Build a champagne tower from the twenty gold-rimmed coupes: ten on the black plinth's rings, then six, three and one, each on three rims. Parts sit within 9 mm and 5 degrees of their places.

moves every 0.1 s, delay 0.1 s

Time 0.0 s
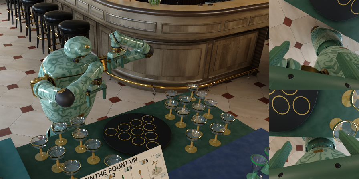C528 R454727637500600501433501426110e423684573 L479702701500600500434500425110e530682738

hold
R499498500 L499498501
R499493501e494484502 L499493501e497492504
R499486501e489471504 L498486501e494485508
R498478502499500499500e486464506 L497480502499500499500e492478511
R498475501e486464506 L498476502e491475512
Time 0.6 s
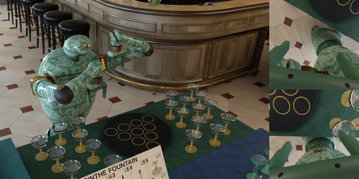C528 R454724637500600500433501426110e420678573 L479699701499600500434500425110e529679739

R499470500e485461507 L500471501e490471512
R499470500e486463507 L500470500e490471511
R500474501e488468506 L499474500e491473509
R500478501e490472506 L499477500e492475509
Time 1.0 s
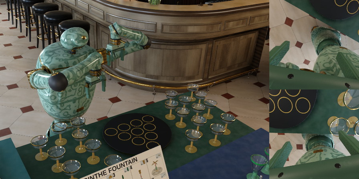C528 R454712638501600500433500426110e414662576 L478688702500600499434499425110e525668744

R500477500e490472506 L500477500e492475509
R499476500e490471506 L500476500e492475509
R499477500e491473505 L500478501e493476508
R500479500e492475505 L500479500e493477508
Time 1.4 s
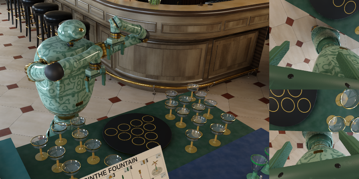C528 R454703638501600500433500426110e410650579 L478678702500600499434499425110e522657748

R500478500e492474505 L500478500e493476507
R500477500e492473506 L500477500e493475507
R500477500e492473506 L500477500e493475507
R500480500501500500500e493475505 L500479500500500500500e494477506
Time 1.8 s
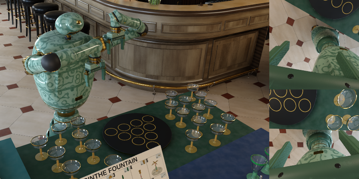C528 R454693638501600500433500426110e407639582 L478669702500600499434499425110e519647751

R500482500e494477504 L501482500e495478505
R500486499e496480504 L501486499e495481506
R500492499e498487503 L500492499e497489504
R500498500500500501500e499494502 L500497500500500500500e498495501
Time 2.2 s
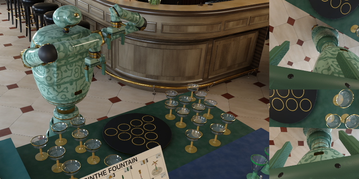C528 R454686637501600501433501426110e405629583 L479661701500600499434499425110e517638754

hold
R500499500500500500500
hold
hold
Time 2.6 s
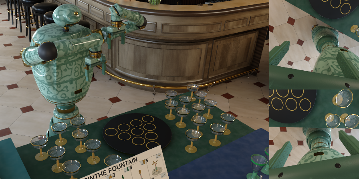C528 R454686637500600501433500426110e405628584 L479661701499600500434499425110e516637754

B501501500
R500499500 L500500500 B504504498
B508508496
B513512495
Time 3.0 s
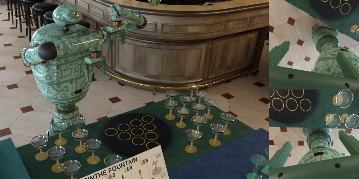C528 R455686637500600501432501426110e405628584 L479661701500600499434499425110e517637754

B517516494
B521520492
B524522490
B526524489
